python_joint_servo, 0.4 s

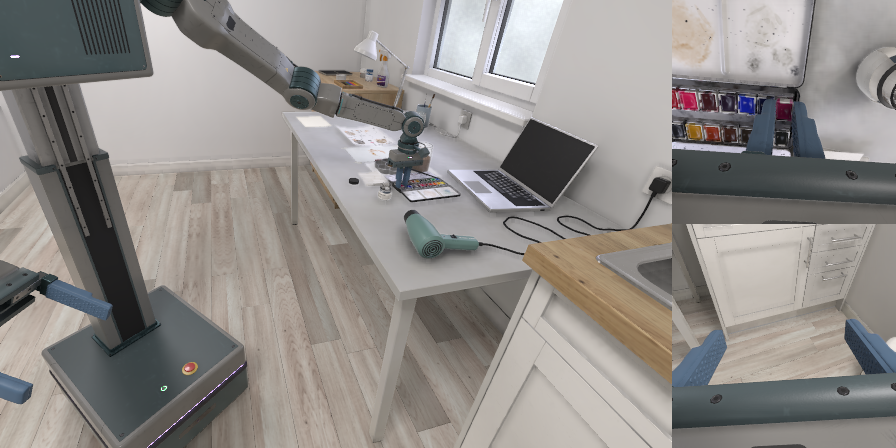R joints -4 23 115 51 -46 145, 575 -253 201, 80 46 -39, 54 -83 13, 110. L joints 30 46 34 40 -78 108, 500 762 26, 0 0 -100, -56 -83 0, 15. Torso joints 811. Camera 953 -298 528, -48 71 -52, 81 59 6
right.servo_j([-0.068, 0.409, 2.003, 0.888, -0.800, 2.534])
right.gripper.move(0.110)
left.servo_j([0.531, 0.810, 0.591, 0.698, -1.354, 1.885])
left.gripper.move(0.015)
torso.move(0.811)

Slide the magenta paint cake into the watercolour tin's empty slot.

left.servo_j([0.525, 0.812, 0.603, 0.701, -1.359, 1.891])
left.gripper.move(0.030)
